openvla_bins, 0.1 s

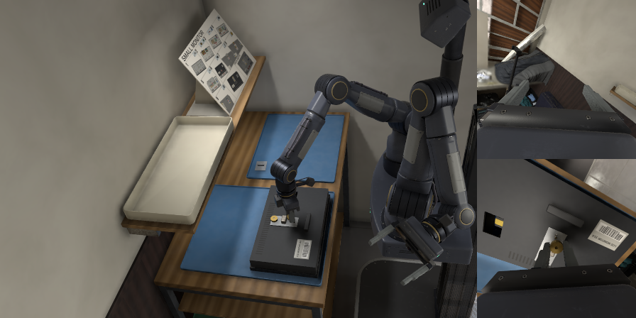R 188 206 1672, 17 75 64, 25 60 -76, 25. L 377 253 1153, -85 49 -21, -53 -73 44, 110. Base. Camera 1370, -17 -74 -65

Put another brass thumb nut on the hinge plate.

131 129 130 128 128 128 0 128 128 128 128 128 128 255 128 128 128
